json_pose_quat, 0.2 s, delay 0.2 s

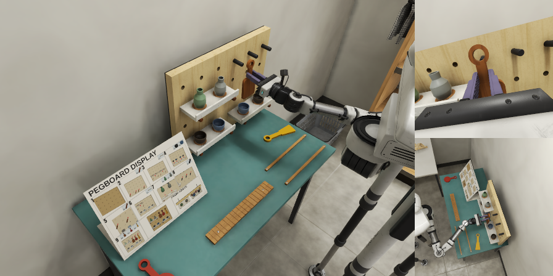R 728 -301 1115, 95 -29 13, -29 -96 0, 21. Base. Camera 371 755 1801, 34 -63 -70, -88 -48 1
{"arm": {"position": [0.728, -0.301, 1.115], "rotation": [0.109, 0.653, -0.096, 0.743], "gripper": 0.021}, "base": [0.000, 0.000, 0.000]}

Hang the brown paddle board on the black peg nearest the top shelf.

{"arm": {"position": [0.752, -0.308, 1.094], "rotation": [0.111, 0.639, -0.094, 0.755], "gripper": 0.000}}
